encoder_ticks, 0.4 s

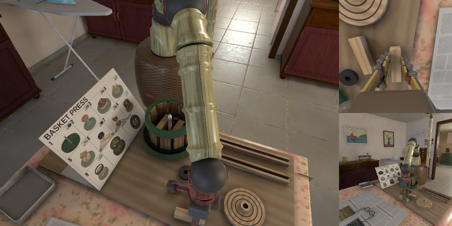R joints -39 53 22 54 0 51 -67, 621 473 830, -1 0 -100, 96 27 -1, 26. Torso joints 260. Base. Camera 852 516 1519, -60 -36 -71, -52 86 0
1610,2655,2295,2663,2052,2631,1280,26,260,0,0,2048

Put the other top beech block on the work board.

1610,2655,2296,2664,2052,2629,1280,41,260,0,0,2048
